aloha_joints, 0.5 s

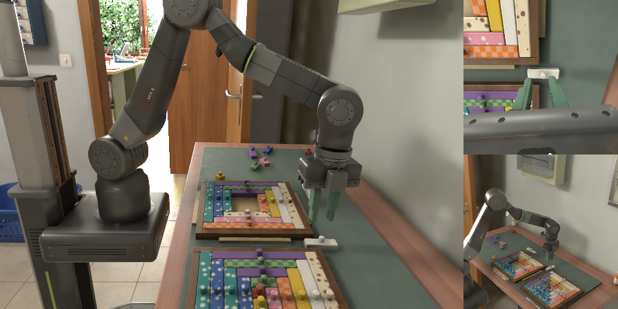R joints 20 38 73 0 69 65, 548 -251 94, 0 0 -100, 100 8 0, 26. Torso joints 501. Base. Camera 326 -776 427, 5 93 -36, 100 -4 4
[0.356, 0.664, 1.276, 0.003, 1.202, 1.129, 0.24, 0.501, 0.000, 0.000, 0.000]

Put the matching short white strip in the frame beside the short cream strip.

[0.367, 0.688, 1.263, 0.003, 1.187, 1.250, 0.24, 0.501, 0.000, 0.000, 0.000]
